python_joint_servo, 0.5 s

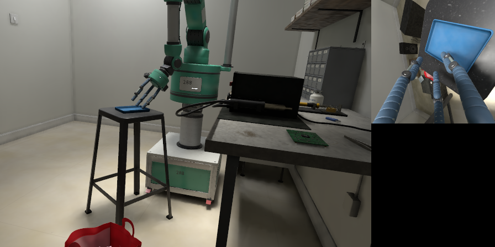R joints 9 32 27 129 28 -50 -146, 553 -191 703, 51 -45 -74, -84 -44 -31, 59. Torso joints 51. Camera 1762 312 938, -95 -19 -24, -22 97 8
arm.servo_j([0.157, 0.565, 0.477, 2.249, 0.493, -0.870, -2.556])
arm.gripper.move(0.059)
torso.move(0.051)

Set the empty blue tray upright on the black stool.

arm.servo_j([0.092, 0.360, 0.418, 2.415, 0.596, -0.782, -2.616])
arm.gripper.move(0.128)
torso.move(0.050)
